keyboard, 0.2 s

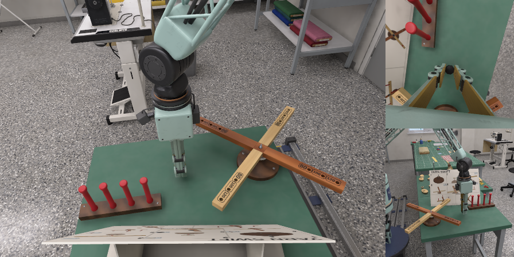R -68 570 461, -1 100 0, -11 0 99, 29. Camera 623, -4 68 73, 100 5 0

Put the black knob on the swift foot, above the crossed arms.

> d25 r12 w4 q8 x8
